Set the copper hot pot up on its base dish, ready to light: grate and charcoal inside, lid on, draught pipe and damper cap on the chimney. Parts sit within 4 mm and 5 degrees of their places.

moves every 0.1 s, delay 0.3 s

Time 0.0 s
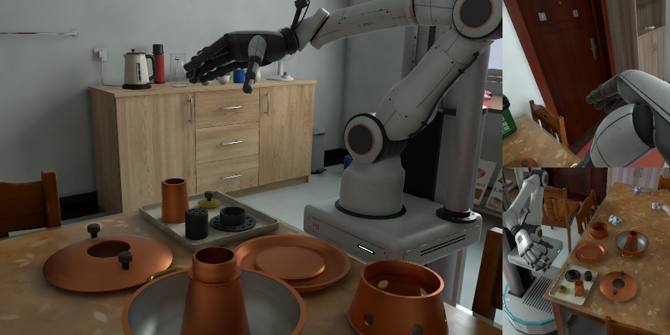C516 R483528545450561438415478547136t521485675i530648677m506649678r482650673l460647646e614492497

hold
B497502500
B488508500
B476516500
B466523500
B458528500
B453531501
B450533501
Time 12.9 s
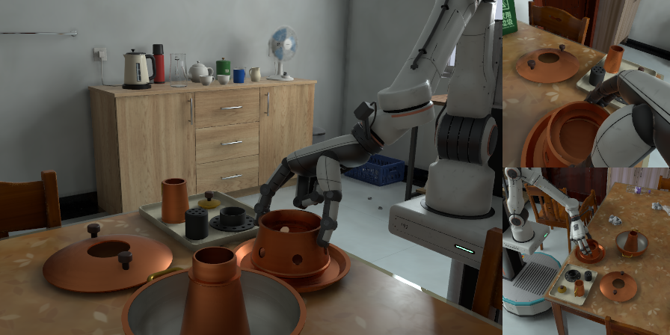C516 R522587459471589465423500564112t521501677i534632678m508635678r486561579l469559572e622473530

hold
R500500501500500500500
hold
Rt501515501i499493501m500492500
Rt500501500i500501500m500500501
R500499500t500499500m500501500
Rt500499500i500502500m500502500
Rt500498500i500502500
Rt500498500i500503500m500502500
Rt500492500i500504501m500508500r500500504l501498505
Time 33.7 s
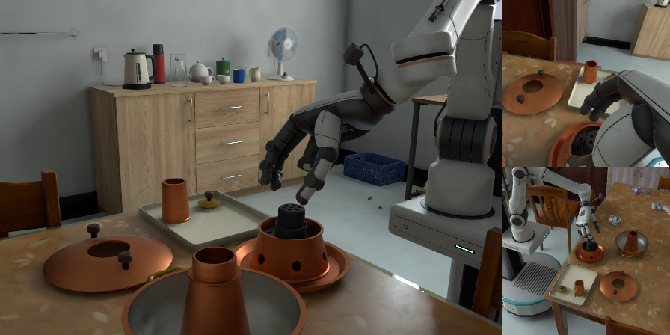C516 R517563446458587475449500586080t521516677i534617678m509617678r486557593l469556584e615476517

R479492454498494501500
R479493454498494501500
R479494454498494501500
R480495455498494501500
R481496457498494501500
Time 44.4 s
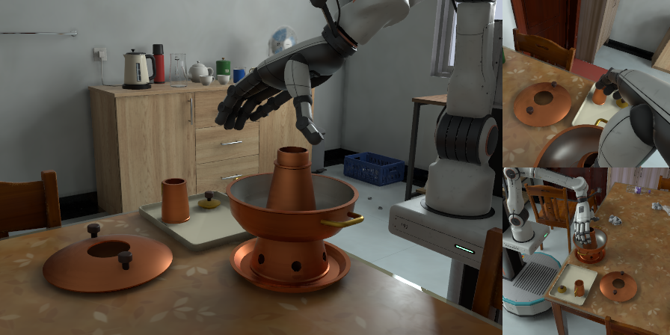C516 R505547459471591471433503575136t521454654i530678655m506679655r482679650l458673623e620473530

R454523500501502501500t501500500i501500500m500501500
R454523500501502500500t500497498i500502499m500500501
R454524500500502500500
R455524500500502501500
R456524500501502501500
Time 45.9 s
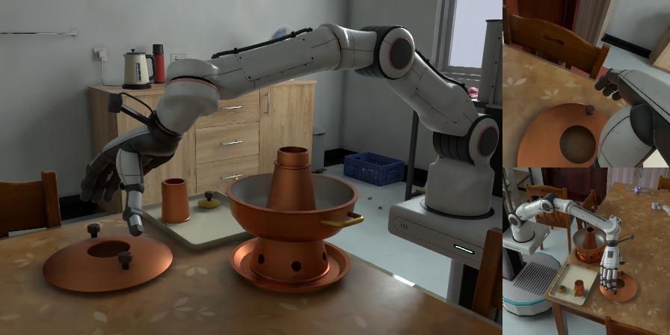C516 R438585458475594479440502580136t521456655i530676656m506677657r482678652l458673623e566512502

hold
hold
R500499500
R501499500
hold
R501499500
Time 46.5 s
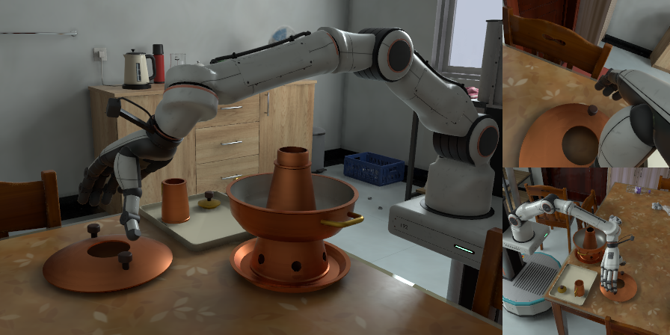C516 R438586458474594478440502580136t521456655i530676656m506677657r482678652l458673623e566512502

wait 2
R501505501
R501512502
R500519501
R500521501t500501502i500498502m500498502r500497502l501498503
R501518501t500502501i500499500m500499500
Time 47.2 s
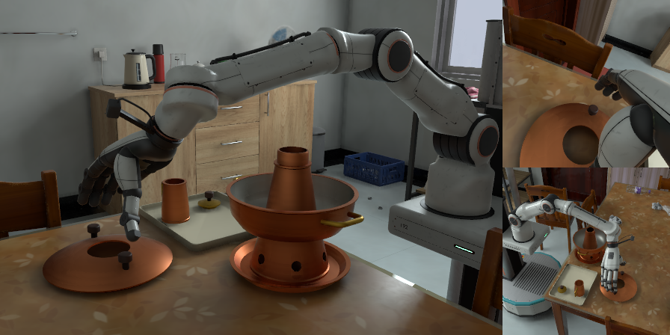C516 R438587457474594478440502580136t521456655i530676656m506677657r482678652l458673623e566512502

R501511501t500506504i500496502m500498501
Rt500501502i500499500m499500500
R501500500t500504503i500498502m500499501
R501499500t500506503i500497502m500498501
Rt500499502i500498503m500496504r500495504l501498503
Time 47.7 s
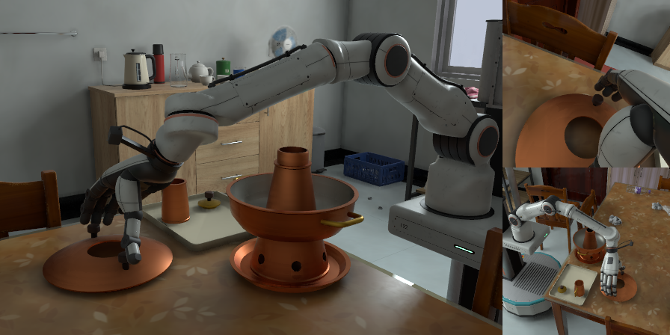C516 R438597458474594478440502580136t521459657i530674657m506675658r482676654l459671626e565515501

Rt500500502i500498503m500496504
Rt500496500i500498503m500497504r500496504l501497504
Rt500496496i500496504m500496504r500496504l501494506
Ri500495504m500496504r500496504l501494505
Ri500495504m500495504r500495504l500496504
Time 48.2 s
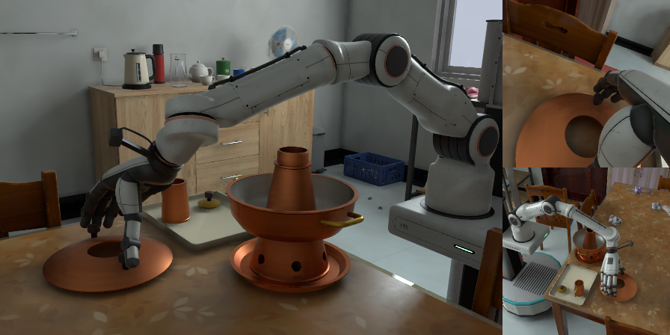C516 R438597458474594478440502580136t521461661i529671661m505672662r482671657l459668629e565515501

Ri500495504m500495504r500495504l500495504
Ri501500500m500495504r500495504
Ri500501499m500495504r500495504l500495504
Ri500499500m500499500r500495503l500496503
Rt500504503i500495503m500499500l500497502
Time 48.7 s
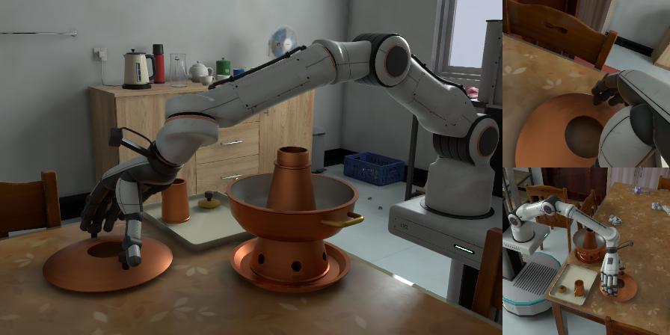C516 R438597458474594478440502580136t521457657i530666666m505666667r482666663l460662635e565515501

Rt500508505i500492504m500498499
Rt501512508i500490505m500496501
Rt501510505
Rt500507503i499492503m500496501r500499501l500500501
Rt498509504i499488506m501492504r500496503l500496503
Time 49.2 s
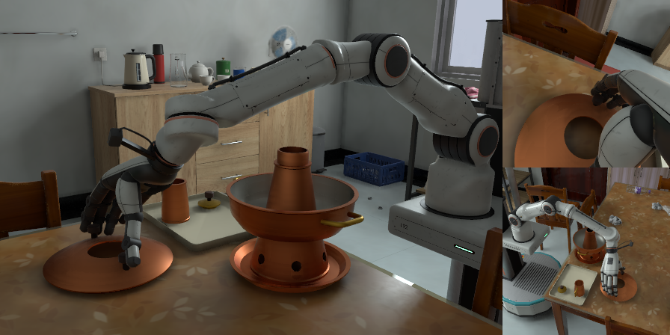C516 R438597458474594478440502580136t521462661i530663668m505662669r482659667l460655640e565515501

Ri499486506m501491504r500495504l500495504
Rt498508503i499485507m501491504r500495503l500495503
hold
Ri497488504
hold
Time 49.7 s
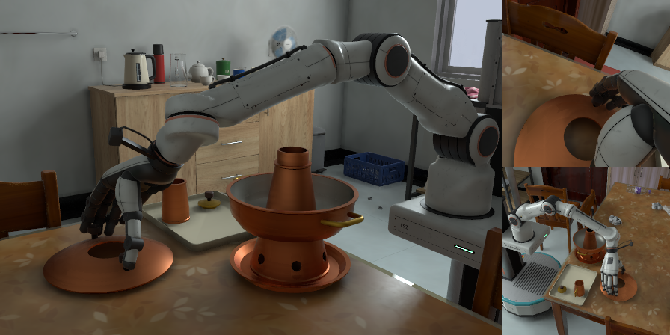C516 R438596458473594479440501580136t522469667i532660670m505659672r482656670l460652643e565515501

R500496501
R501487501
R502473500t498505501i496488504m504491502r500497501
R503459500500500501500
R506452501
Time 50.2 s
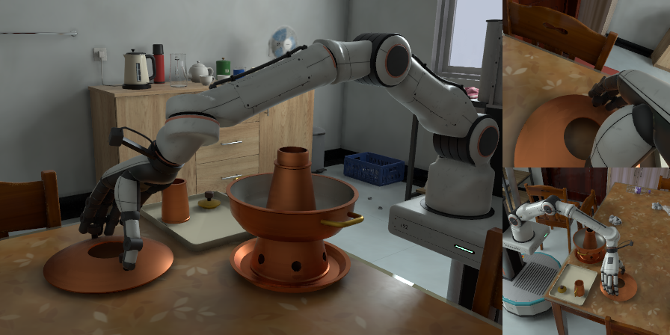C516 R438596457474594479440501580136t522471667i532659671m503660672r482655670l460650644e565514501

R511449501
R517449501
R523450500t497504501i495488504m505491502
R529454500
R533457501
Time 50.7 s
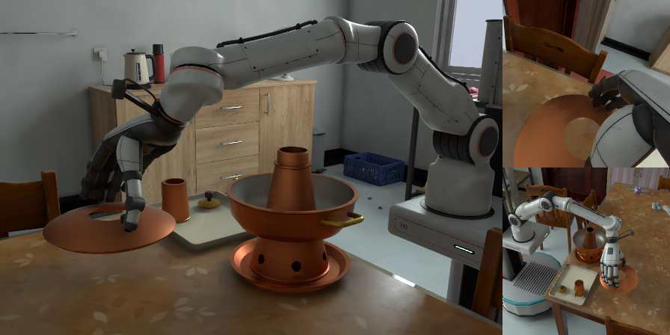C516 R441576457473594479440501580136t522471667i532659671m503660672r482654671l460650643e569508503

R537461501
R542464501
R545469501
R546472500
R548475500i494488504m506491502r500497501
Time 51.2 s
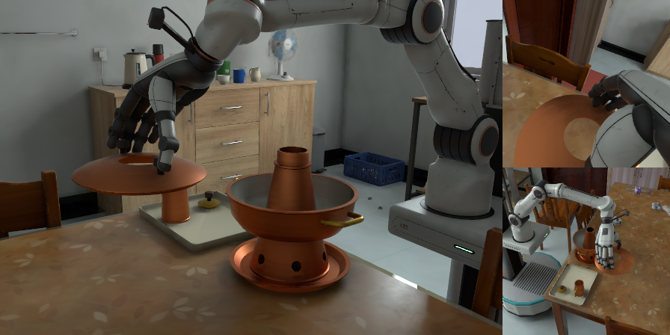C516 R456552457472594478440501580136t521471667i532659671m503659672r482654671l460650643e583493507

R550479500
R552483500
R552486501
R552490501
R553494500
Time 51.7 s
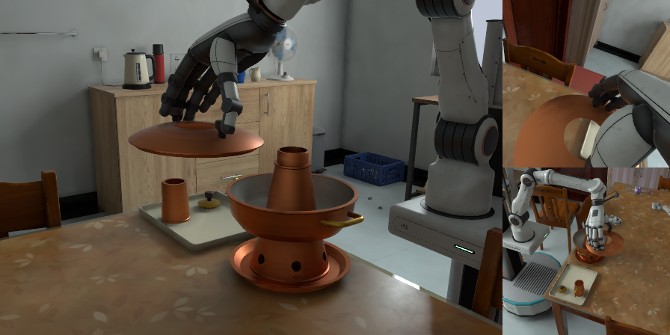C516 R482537457472594478440501580136t521470667i532659671m504659673r482653671l460650643e602480516

R551499500i493488504m507490502
R546505501
R534515501
R520526501m508492502
R509531501
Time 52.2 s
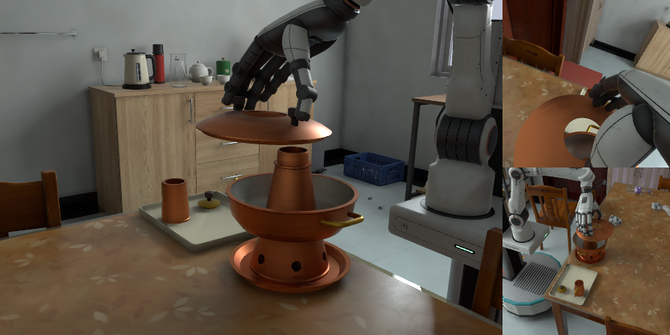C516 R510533457472593479440500580136t521470667i532659671m504659673r482653671l460650643e619474527

R503530501
R501523501
R501514501
R501505501
hold
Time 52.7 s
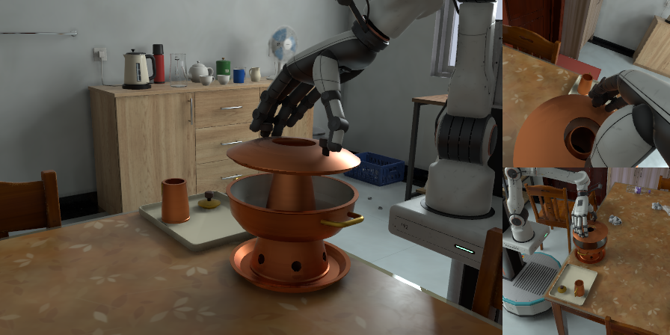C516 R521548457473594479440501580136t521470667i532659671m504660673r482653671l460650643e622473530

hold
hold
hold
R500499502
hold
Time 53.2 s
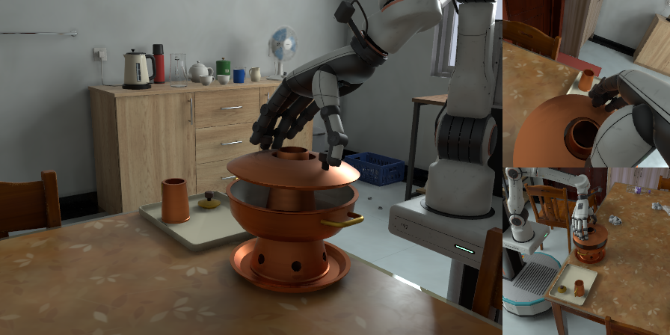C516 R521551457473594479440501580136t521470667i532659671m504660673r482652671l460650643e622473529

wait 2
R500504500502500498500
R499510500503500496500
R499516500t499504501i492488504
R500517501
R501514501
